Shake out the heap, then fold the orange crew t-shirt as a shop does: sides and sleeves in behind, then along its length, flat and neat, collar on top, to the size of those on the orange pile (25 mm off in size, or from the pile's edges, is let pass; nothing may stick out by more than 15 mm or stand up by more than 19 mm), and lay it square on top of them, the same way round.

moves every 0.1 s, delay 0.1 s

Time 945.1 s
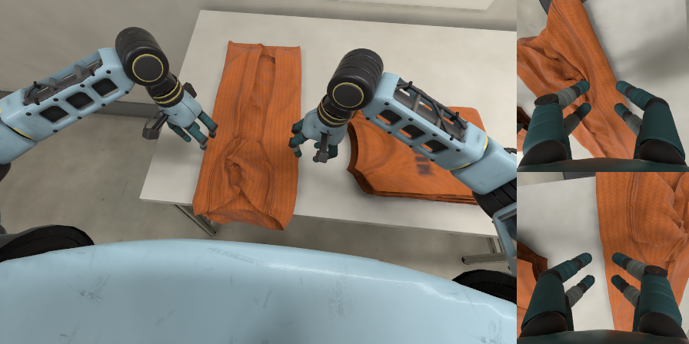C567 R532620317488599503404488525030t519476631i519522631m481522631r481478631e601582275 L467620326518598496418517554034t518525631i519475631m481474631r481525631e395572282 E506566

R494502502499522499500m500501500 L504502498502516502500
R494502501499521499500 L504502499502516502500
R494503501499521499500 L503503499502515503500
R494503501499521499500 L503503499502515503500
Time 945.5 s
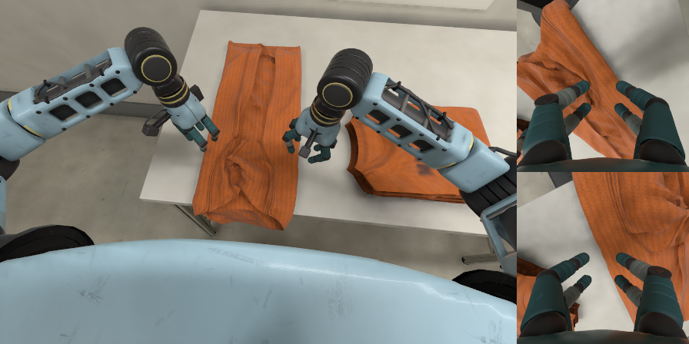C567 R530621318491600503413491549035t519474631i519525631m481526631r481475631e597583276 L468620325515599495429514569034t518525631i519475631m481474631r481526631e397573284 E506566

R494503501499522499500 L504503499503515503500
R494504501499522498500 L504504499503516503500
R495504501498521498500 L504505498502516503500
R494505500498521498500 L503505498502516503500
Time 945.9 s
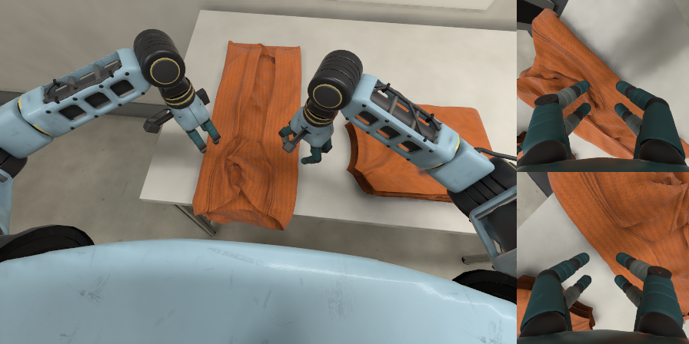C567 R528622319494600503428493569035t519474631i519526631m481526631r481475631e594585277 L469622325511599496442510581034t518525631i519475631m481474631r481526631e399573286 E506566

R495505500498521499500e491503503 L503505499502516502500
R495505500499521499500e494499505 L503506499502516502500
R495505501499521499500e496495507 L503506499502516503500
R495506501499521499500e495497506 L503507498502515503500
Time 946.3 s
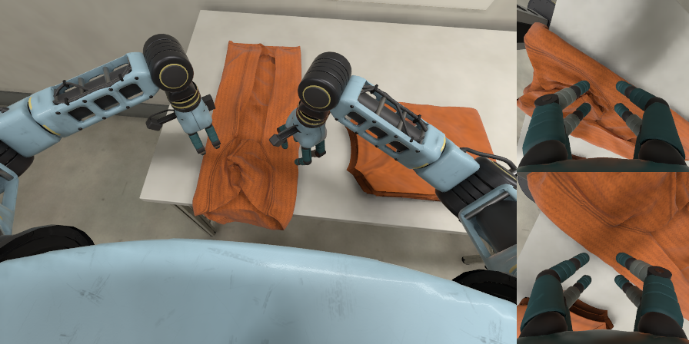C567 R526624319496600502446496584035t519474631i519526631m481526631r481475631e591587278 L470624325507600496458506590034t518525631i519475631m481474631r481526631e401574287 E506566

R495507500499521498500 L504507498503515503500
R495507500499521498500 L504508498503516503500
R495508500499522498500 L503508499503516503500
R496509500499521499500 L503509499502516503500
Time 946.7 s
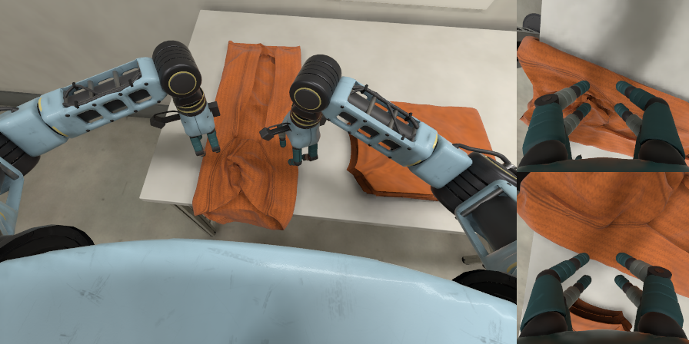C567 R524626320499600501468498595035t519474631i519526631m481526631r481475631e588586279 L471626325503600498474503597034t518525631i519475631m481474631r481526631e402574289 E506566

R495511500499520499500 L503511499502515502500
R496515499499519500500 L503515498501515501500
R496522499500517500500 L503522499501515501500
R496530499500515500500 L502529498500515500500
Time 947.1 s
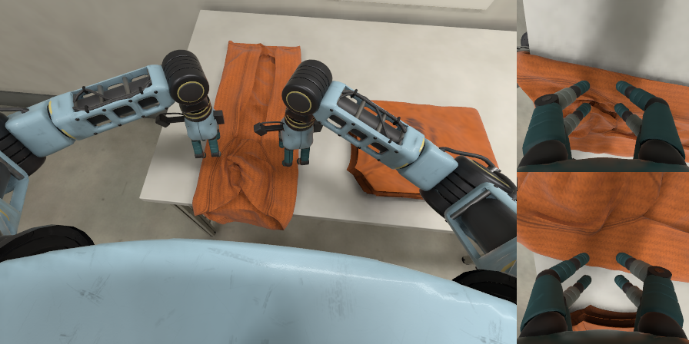C567 R522630320500600500492500600035t519474631i519526631m481526631r481475631e585589279 L471630325500600500492500600034t518525631i519475631m481474631r481526631e404575289 E506566

R497530499500512500500 L502530499500512500500
R497526499500510500500 L501526498500510500500
R499516499 L501516499
L501507499501503500500
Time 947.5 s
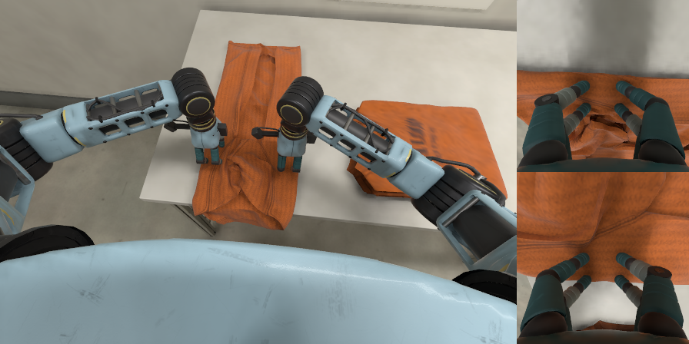C567 R521639320501600499507501600035t519474631i519526631m481526631r481475631e583593276 L472640325500600499507501600034t518525631i519475631m481474631r481526631e405578289 E506566

hold
Lt500501500
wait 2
R500502498 L500502497
R499502496501500500500 L499502495i500499500
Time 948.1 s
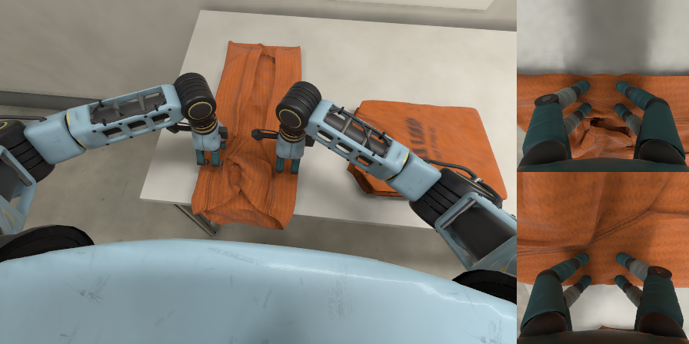C567 R521641320500600500510500600035t518474631i519526631m481526631r481475631e583593276 L472641325500600500510500600034t518525631i519475631m481475631r481525631e405578289 E506566

R499502493 L499502492
R499502490r500499500 L499502490m500499501r500500501
R499502488500500500500m500500501 L499502488
R499502488t500499500i500499500 L499502488m500498501
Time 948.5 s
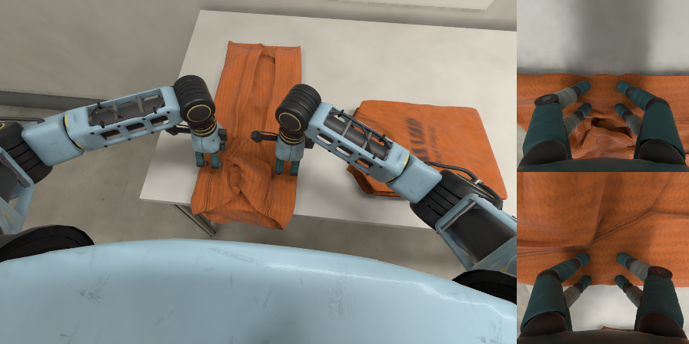C567 R521641319500600501510499600035t518475631i519526631m481526631r481475631e583594275 L472641324500600500510500600034t518526631i519476631m481476631r481526631e404578288 E506566

R500502488 L498502488i500497500
R500502489 L498502489m500497501r500499500
R500502490m500499500 L499502490i500497501
R500502492t500498501r500499501 L499502491i500497501m500496501
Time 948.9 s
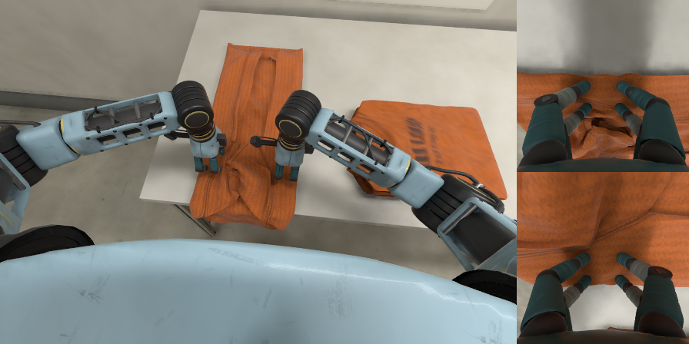C567 R520641316500600501510499599034t518476631i519526631m481526632r481475631e584595274 L471641320500600501510499600034t518526631i519475630m481476631r481526632e403578287 E506566

R500502494 Lt500500499i500497501
R500501496r500498501 Li500497501r500498500
R500497497t500498500i500498500m500499499 L500498497
R501492498 L500492497i500497501
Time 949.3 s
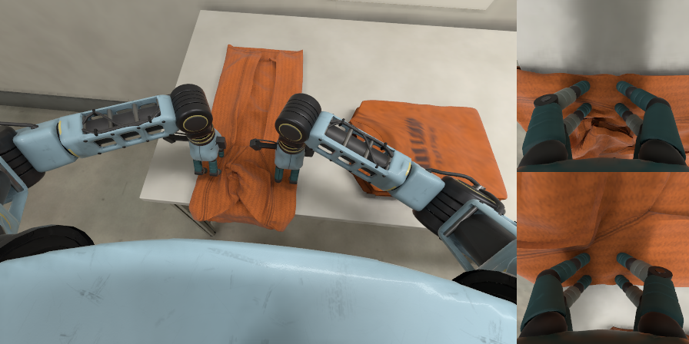C567 R520641314500600501510499599035t518475631i519526631m481526632r481475631e584595273 L471641319500600501510499600035t519526630i519475631m481475631r481526631e402578286 E506566

R501483498t500498500 L500483498t500500501
R501474500r500500499 L500474499m500498500
R500467505502500500500t500501500i500501500e502486513 L500467505502500500500i500501500m500501500r500501500
R500465513504500500500m500501500e503478520 L501465512504500499500m500502499
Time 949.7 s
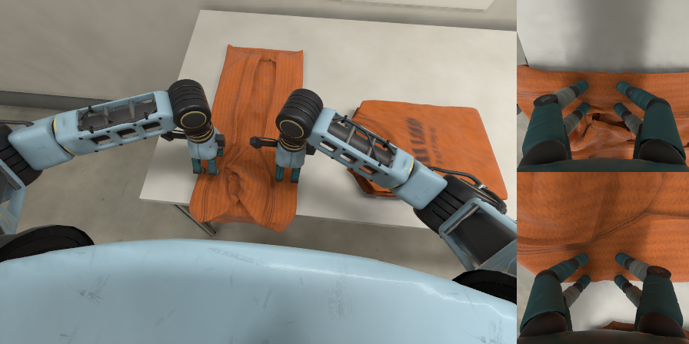C567 R520637313500600500510500600035t518473631i519525631m481525631r481473632e585594274 L471637318500600500509500600037t518526631i519472632m481472632r481525631e402577286 E506566

R501468524505500499500e502476522 L501468525505500499500
R503472535506500499500e497478522 L503472535506500499500
R504478545506500500500 L504479546506500500500
R505484553506500500500 L504484552506500500500
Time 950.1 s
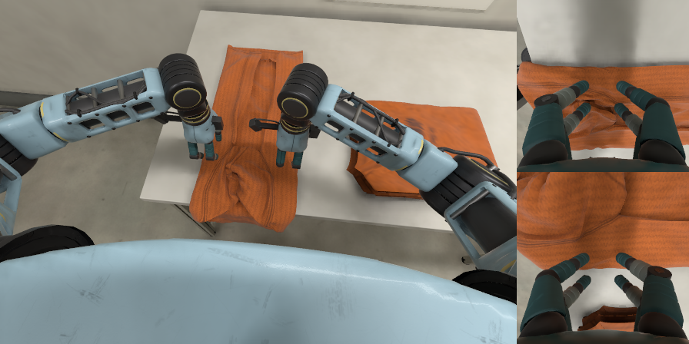C567 R521627320501600505510495599035t518474631i519525631m481525631r481474631e585588280 L472626325501600505510495599036t518526631i519474632m481474631r481525631e402574289 E506566

R505491556 L505490556
R506495557 L506495558
R506498556 L506498557
R506499553 L506499553
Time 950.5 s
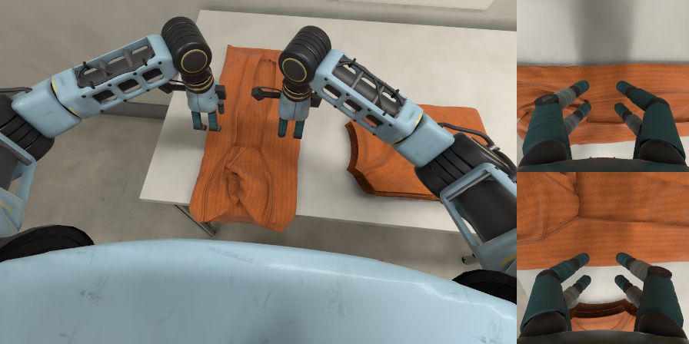C567 R522622338501600509510491599035t518474631i519526631m481526631r481474631e580582286 L473622343501600509510491599036t518526631i519474632m481474631r481526631e409572295 E506566

R506499545 L505499545
R505499535 L504499535
R503499522 L502499521
hold
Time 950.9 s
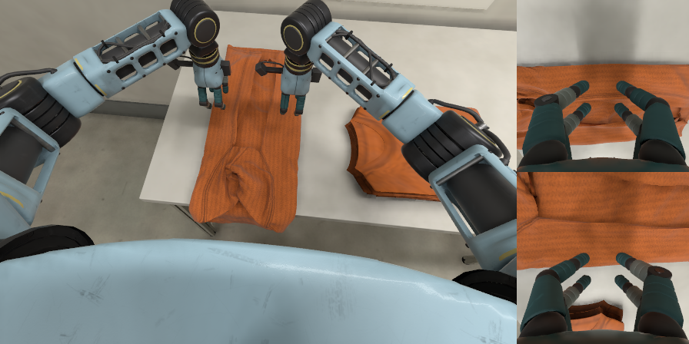C567 R523622354501600509510491599035t518474631i519526631m481526631r481474631e573576291 L475622359501600509510491599036t518526631i519474632m481474631r481526631e418570301 E506566

hold
R501500499
L501500499
hold
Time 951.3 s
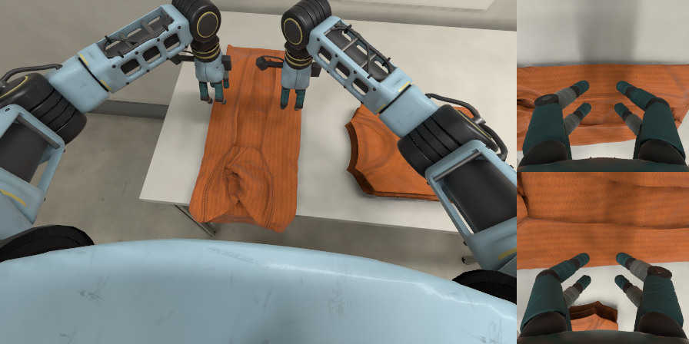C567 R524622357501599510510490599035t518474631i519526631m481526631r481474631e572575292 L475622362501599510510490599036t518526631i519474632m481474631r481526631e420570302 E506566

hold
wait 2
L501500500
hold
hold
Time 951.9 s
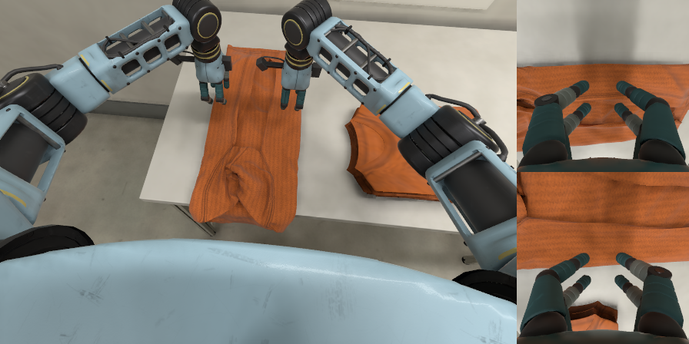C567 R524622357501599510510490599035t518474631i519526631m481526631r481474631e572575292 L475622362501599510510490599036t518526631i519474632m481474631r481526631e420570302 E506566

L500499499
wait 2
B502500500
B509500500
B519500500
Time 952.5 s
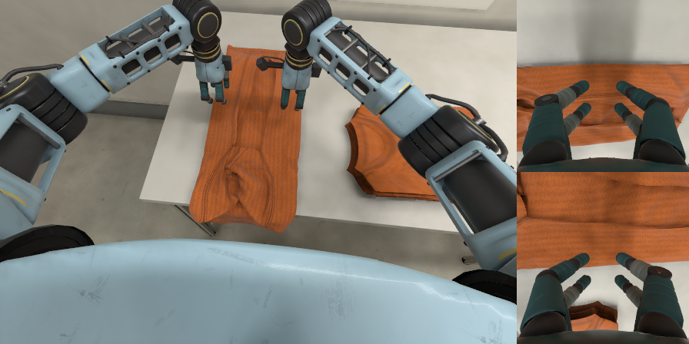C567 R524622357501599511510489599035t518474631i519526631m481526631r481474631e572575292 L475622362501599510510490599036t518526631i519474632m481474631r481526631e420570302 E506566

B528499500
B536499499
B543499499
B548500499
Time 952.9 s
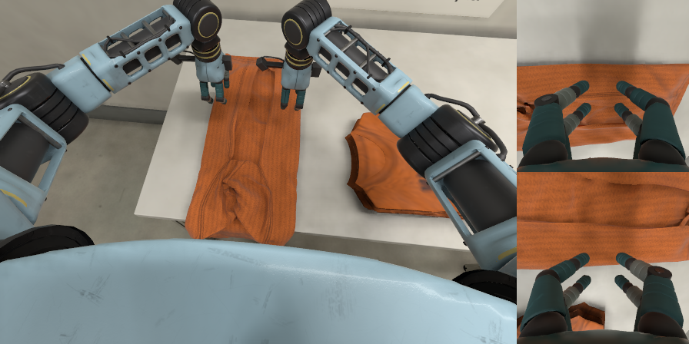C567 R524622358501599510510490599035t518474631i519526631m481526631r481474631e571575291 L475623363501599510510490599036t518526631i519474632m481474631r481526631e420570300 E506566

B551499500
B552499500
B550499500
L501499498 B547499499
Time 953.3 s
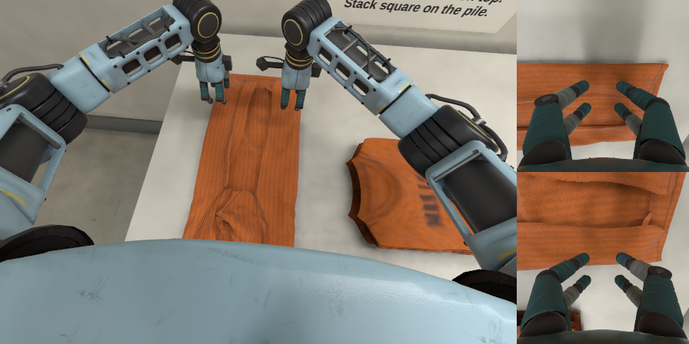C567 R524622357501599510510490599035t518474631i519526631m481526631r481474631e571575289 L475623362501599510510490599036t518526631i519474632m481474631r481526631e420570299 E506566

B541499499
B534500500
B525500500
B516500500
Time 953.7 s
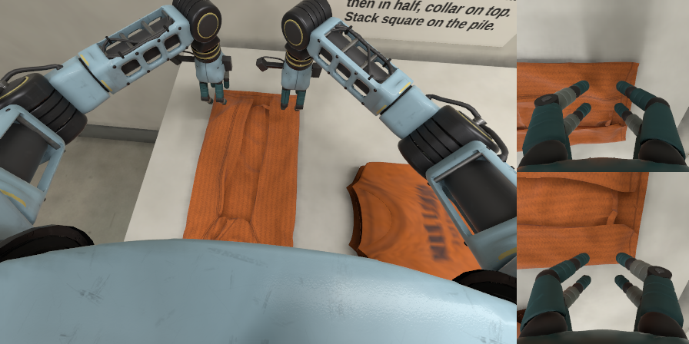C567 R524622357501599510510490599035t518474631i519526631m481526631r481474631e572575290 L475623361501599510510490599036t518526631i519474632m481475631r481526631e420570299 E506566

hold
hold
hold
hold
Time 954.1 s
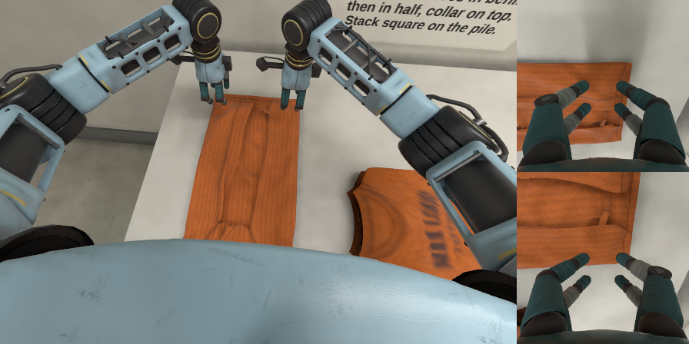C567 R524622357501599511510489599035t518474631i519526631m481526631r481474631e572575292 L475622362501599510510490599036t518526631i519474632m481474631r481526631e420570302 E506566

hold
hold
hold
hold
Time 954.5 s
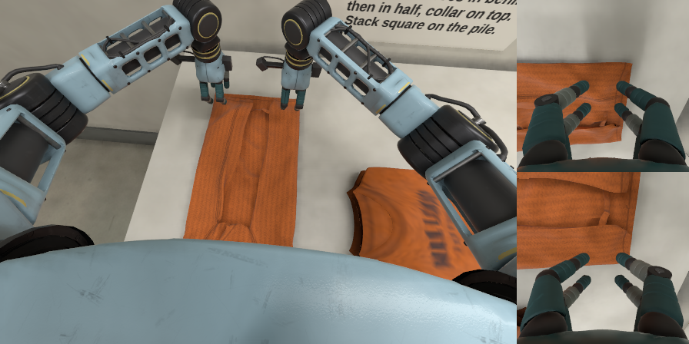C567 R524622357501599510510490599035t518474631i519526631m481526631r481474631e572575292 L475623362501599510510490599036t518526631i519474632m481475631r481526631e420570302 E506566

hold
hold
R500499499e499502502 Le502503502
Re499505502 Le501506502
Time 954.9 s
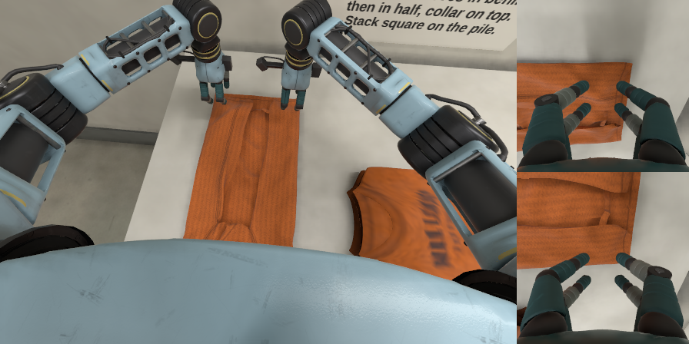C567 R524622357501599510510490599035t518474631i519526631m481526631r481474631e572575292 L475622362501599510510490599036t518526631i519474632m481474631r481526631e420570302 E506566

Re499509503 L500498499e501509503
R501498499e499511503 Le501511503
Re499512504 Le501513503
Re499513505 Le501514504
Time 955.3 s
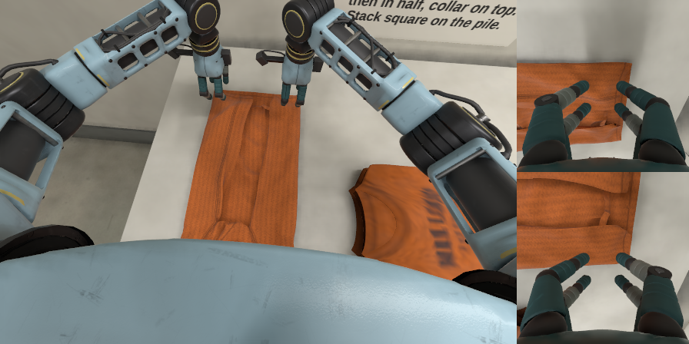C567 R524618357501599511510489599035t518474631i519526631m481526631r481474631e572573293 L475618362501599510510490599036t518526631i519474632m481474631r481526631e420568302 E506566

R500499499e499514505 Le501516504
Re498515505 Le502516504
Re498514505 Le502516504
Re498514505 Le503516504
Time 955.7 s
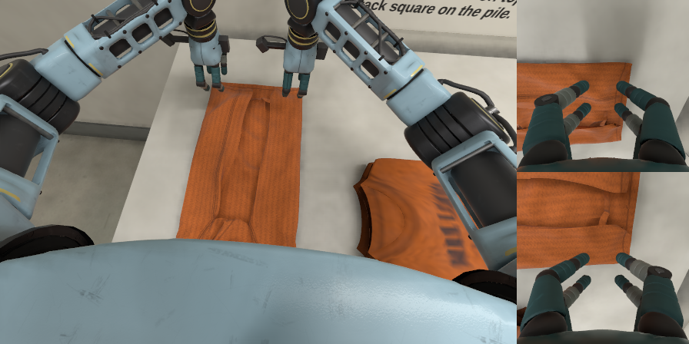C567 R524609357501599511510489599035t518474631i519526631m481526631r481474631e572570294 L475609362501599510509490599036t518526631i519474632m481474631r481526631e420565303 E506566

Re498514505 Le503516504
Re497514505 L501500499e503516504
R501500499e497513504 Le503514504
Re497511504 Le503512503
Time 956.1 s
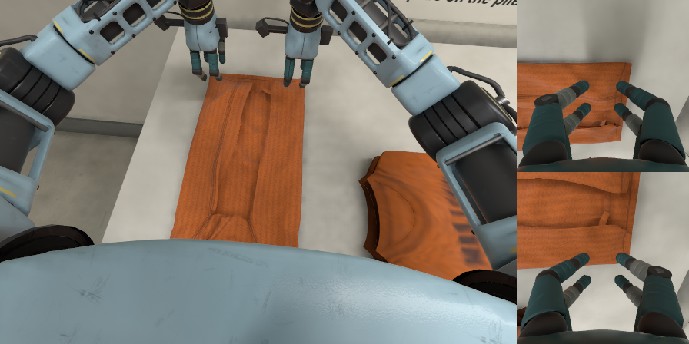C567 R524600357501599511510489599035t518474631i519526631m481526631r481474631e572566296 L475601362501599510510490599036t518526631i519474632m481474631r481526631e420561305 E506566

Re497508503 Le503509503
hold
Re498504501 Le502505501
hold
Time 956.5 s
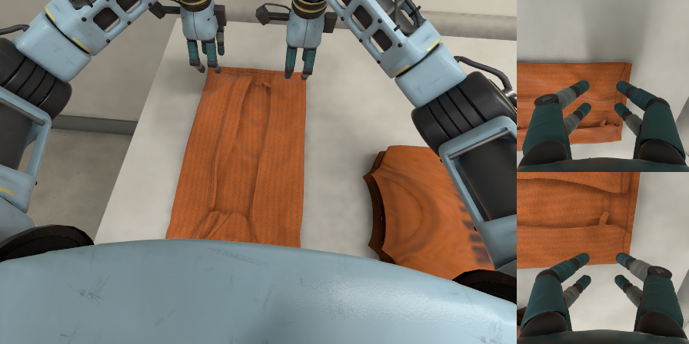C567 R524595357501599510510489599035t518474631i519526631m481526631r481474631e572564296 L475596362501599510510490599036t518526631i519474632m481474631r481526631e420559305 E506566

hold
R500500499
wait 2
R501503504499500500500t500498500i500503500m500502500r500498500 L501503504499500500500t500502500i500498500m500497500r500503500
R502507510498500500500 L501508511498500500500
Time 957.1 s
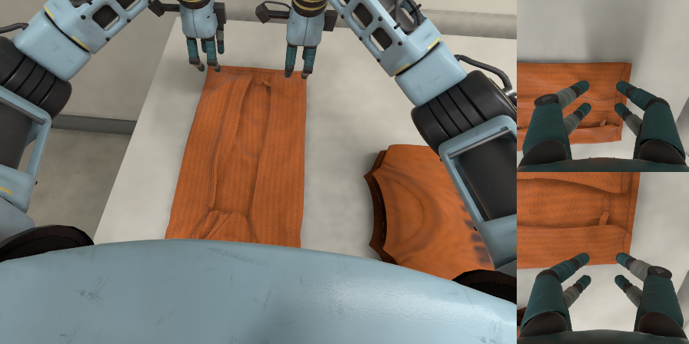C567 R524595357501599510510490599035t518474631i519526631m481526631r481474631e571564297 L475595362501599510510490599036t518526631i519474632m481474631r481526631e421559306 E506566

R503514518496500500500t500498500i500502500m500502500 L502514518496500500500t500502500m500498500
R503520524495500501500 L502519523495500501500
R503524523494500501500 L502524523494500501500
R503526520494499501500 L502526520494500501500
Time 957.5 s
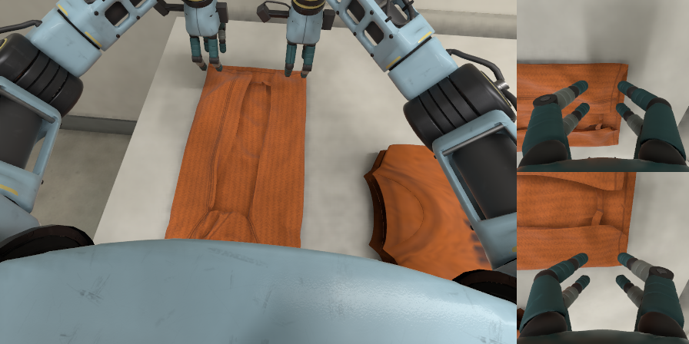C567 R524599363501600506510494599039t518472631i519528631m481527631r481472631e566561298 L475599367501600506510494599039t518528631i519472632m481472631r481528631e426559307 E506566

R502528514495499500500 L501528515495500501500
R502530510496500500500 L501529510496500501500
R501528505497500500500 L501527506497500501500
R501522502e457480495 L500523502
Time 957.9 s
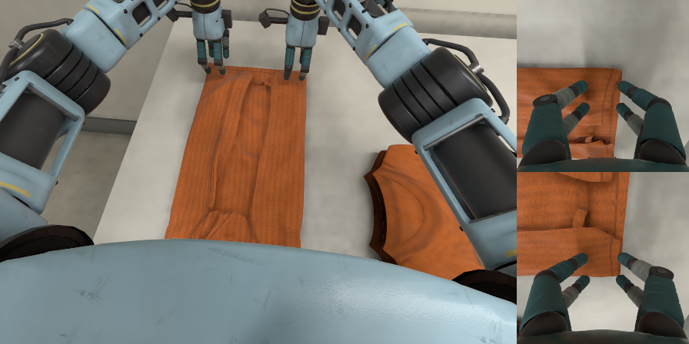C567 R525608368500600498509502600039t518472631i519528631m481528631r481472631e555557298 L476608373500600498510502600040t518528631i519472632m481472631r481528631e435559309 E506566

R501514499e466482495 L500514500
Re478488495 L500507499500500500500
hold
hold
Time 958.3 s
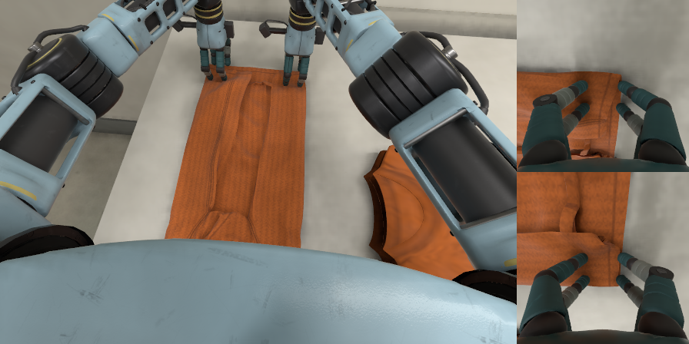C567 R525614370500600496509504599039t518472631i519528631m481528631r481472631e544551297 L476614374500600497510504599040t518528631i519472632m481472631r481528631e438561309 E506566

R501500497500500500500 L501500499
hold
Rt500499500
hold
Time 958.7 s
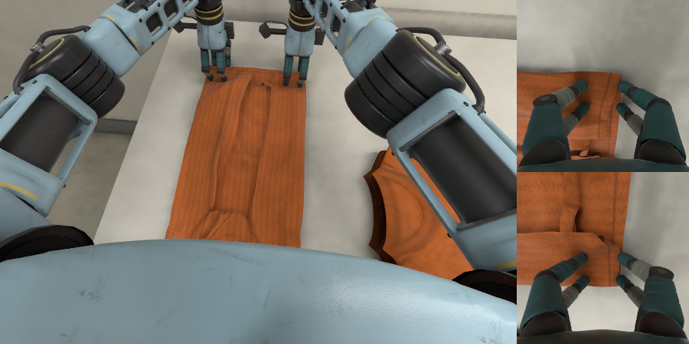C567 R525614370500600496509504599039t518473631i519528631m481528631r481472631e543551297 L476614374500600496510504599040t518528631i519472632m481472631r481528631e439561309 E506566

R501501497
R501502497t500498501e506506501 L500502499
R501503497e508507501
Re508507501
L501502499m500500501
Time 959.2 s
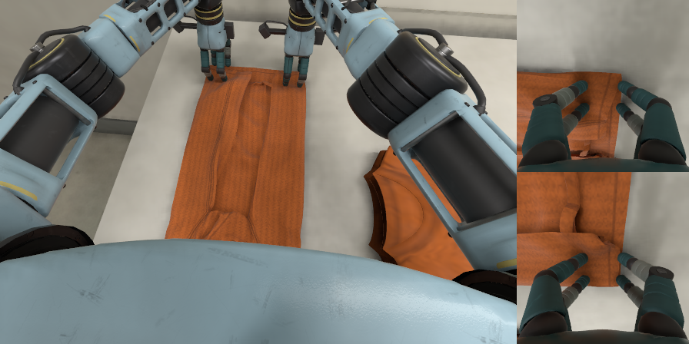C567 R525614370500600496509504599039t519473631i519528631m481528631r481472631e545551298 L476614375500600496510504599040t518528631i519472632m481472631r481528631e439561309 E506566

hold
hold
Rt500497501
Rt500504500i500495500m500495500r500504500 Lt500495500i500506500m500505501r500494500
R501503496 L500501497m500505500
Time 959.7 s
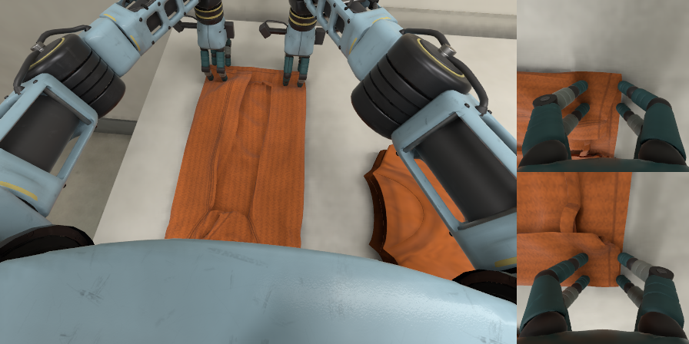C567 R525614370499600496509504599039t519473631i519528631m481528631r481472631e546552298 L476614375500600496510504599040t518528631i519472632m481472631r481528631e439561310 E506566

R501503494t500505500i500495500r500504500 L500501495t500495500i500506500m500505500
R501503494t500505500i500495500m500496500r500504500 L500501495t500495500i500506500m500506500r500494500
R501503494t500504500i500495500m500496500r500504500 L500501495t500495500i500506500m500505500r500494500
R501504494t500504500i500495500m500496500r500504500 L500501495t500495500i500506500m500505500r500494500
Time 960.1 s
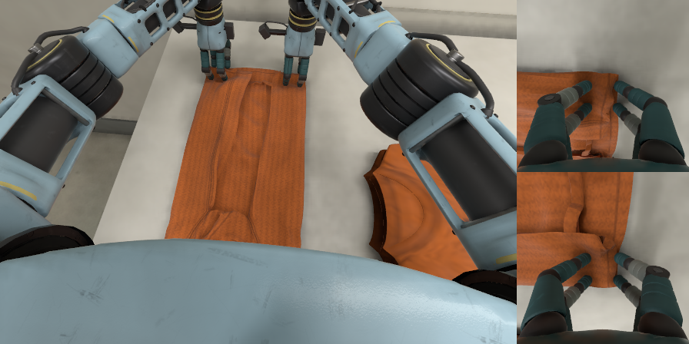C567 R525614369500600496509504599029t519477631i519523631m481523631r481476631e551555299 L476614374500600496510504599027t518522631i519478632m481477631r481522631e438561310 E506566

R501503494t500504500i500495500m500496500r500504500 L499501495t500495500i500506500m500505500r500494500
R500503494i500495500m500496500r500504500 L499501495t500495500i500506500m500505500r500494500
R501503494t500503501i500495500m500496500r500504500 L500501495t500495500i500506500r500494500
R501503494t500503501i500495500m500496500r500504500 L500501495t500495500i500506500m500504501r500494500
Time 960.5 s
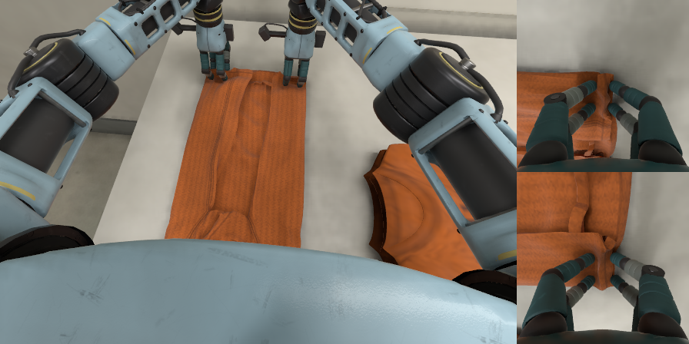C567 R525614367499600496509504600018t519483630i519517631m481518631r481481631e556557299 L476614372500600496510504599014t518516631i519485632m481482631r481515631e436562309 E506566

R501503495t500502501i500495500m500496500 L500501495t500495500i500507500m500504501r500494500
R500504495t500503501i500495500m500496500r500503501 L499501495t500494499i500507499m500504500r500494499
R501503495t500503501i500495500m500499500r500503501 L500502496t500494499i500507499m500505500r500494499
R501503495i500495500m500502500r500504500 L500502496t500494499i500507499m500505500r500494499
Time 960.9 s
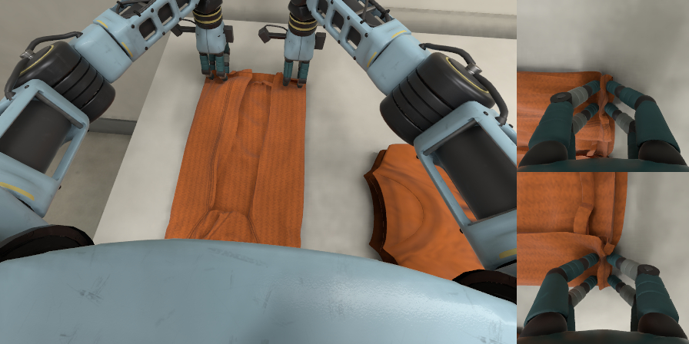C567 R525614366499600496509504600008t519488630i519512631m481514631r481485631e558559299 L476614371500600497510503599003t518510631i519491632m481487631r481509632e434563309 E506566

R501504496t500503501i500494500r500505500 L500501497t500496500i500507499r500494500
Rt500503501i500493499r500505500 Lt500499499i500503498m500505500r500493499
Rt500503501i500497499r500504500 Li500503498m500505500r500498499
R501504498t500498500r500505500 Lt500497499i500505498m500502499r500495498
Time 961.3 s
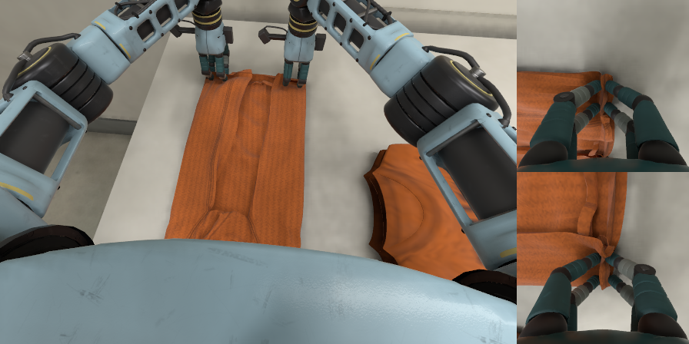C567 R525614365499600497509503600003t519491631i519511633m481516631r481490631e560560299 L476614370500600497510503599002t519510632i519492633m481489632r481508633e433563309 E506566

Rr500505500 Lt500489496i500517493m500513494r500483492
R501503499r500505500 Lt500481491i500527485m500523487r500472484
Rr500505500 L500501499t500477487i500534477m500531480r500466477
Ri500496498r500502499 Lt500477487
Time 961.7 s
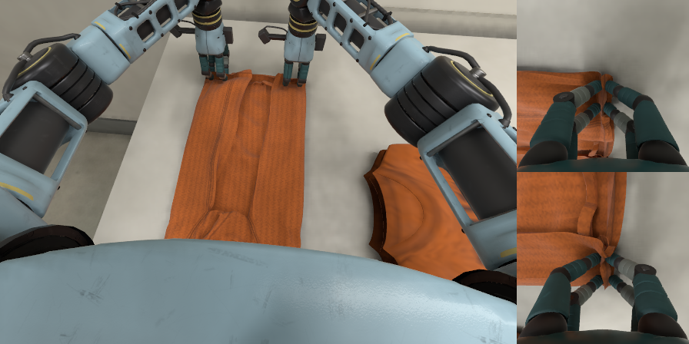C567 R525614365499600497509504599004t519491630i519511632m481516631r481495631e560560299 L476614370500600496510504599000t519509632i519493632m481491631r481507632e433563308 E506566

R501503498t500507497i500484493m500487495r500512493
Rt500514493i500474485m500476488r500523485 L500500499m500530481
Rt500518490i500468479m500470483r500528480
Rm500471484
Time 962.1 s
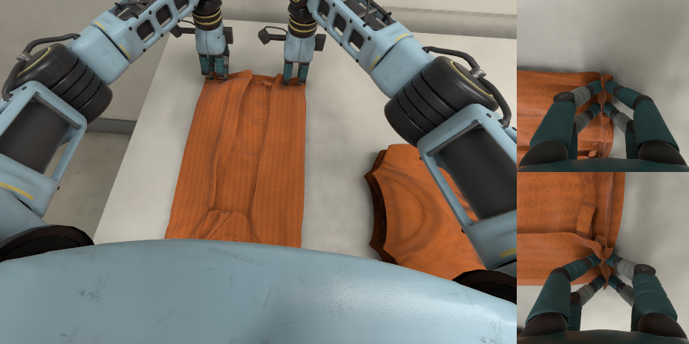C567 R524614365500600496509504599001t519492629i519509631m481514630r481498630e560560299 L475614370500600496510504599000t519509632i519493632m481491631r481507632e433563308 E506566

Ri500469480
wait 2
R501499497501500500500 L500498498501500500500
R501495496502500500500 L499494496502500500500
R501489494503500500500 L499488494503500500500
R500482492505500499500 L499482492505499500500
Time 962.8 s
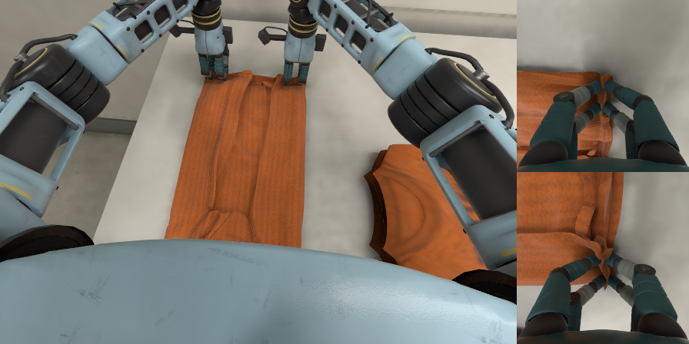C567 R525613364500600498509502600001t519492629i519508631m481514630r481498630e562560298 L475613369500600498510502600000t519509632i519493632m481491631r481507632e432563308 E506566

R500478490506500499500 L499478490506499500500
R500477489506500499500 L498477489506500499500
R500477488505500500500 L498477489506500499500
R500478488505500500500 L499478489505500499500
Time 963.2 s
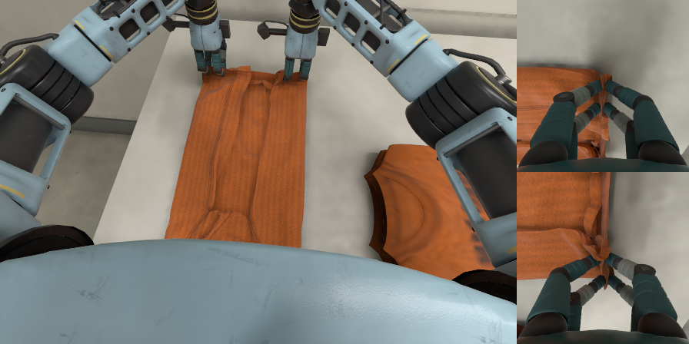C567 R524607362501600505509495599001t519492629i519509631m481514630r481498630e568561298 L475606367500600505509495599000t519509632i519493632m481491631r481507632e426563307 E506566

R500478488505500500500 L499478488505500500500
R500478488506500499500 L499478487505500500500
R500480488505500499500 L499480488505500500500
R500484490504500499500 L500484490504500499500
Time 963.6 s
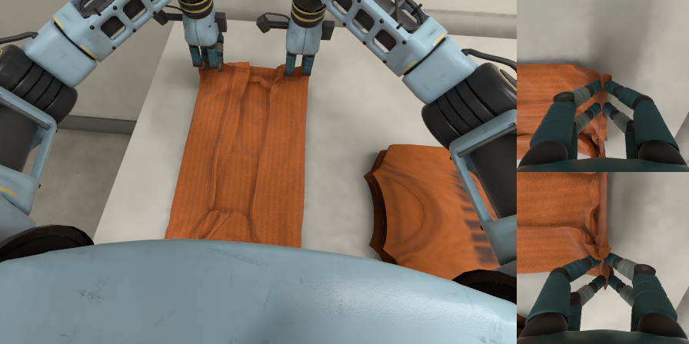C567 R524599358501599511509489599001t519492629i519509631m481514630r481498630e574561297 L474599363501599511509489599000t519509632i519493632m481491631r481507632e421562305 E506566

R500490493502500500500 L500490493
L500495496
R501498498
hold
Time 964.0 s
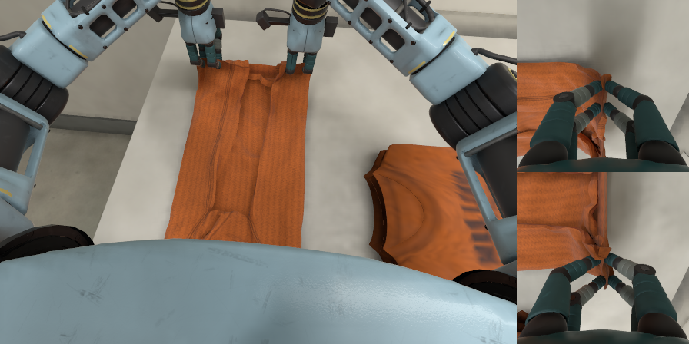C567 R524596356502599514509486599001t519492629i519509631m481514630r481498630e576561297 L474596361501599514509486599000t519509632i519493632m481491631r481507632e418561304 E506566

L500499498
hold
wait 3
R500496494502500500500 L500496495502500500500
R499493489505500500500 L499493489505500500500
